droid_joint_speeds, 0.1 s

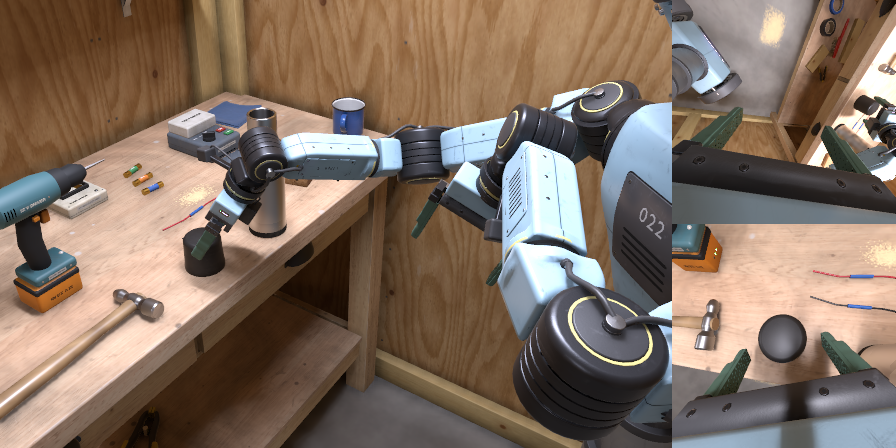R joints 55 38 -37 70 -146 80 38, 636 -426 72, 47 -23 -85, -43 -90 1, 99. L joints 94 4 -78 115 -100 89 162, 305 -110 215, 23 -29 -93, 73 -58 36, 109. Torso joints 310. Camera 617 541 728, -18 -81 -56, -98 21 1

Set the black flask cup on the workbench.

[-0.03, 0.27, 0.11, 0.74, 0.16, 0.53, 0.22, 0.05, 0.00, 0.00, 0.00, 0.00, 0.00, 0.00, 0.00, 0.01, 0.000]
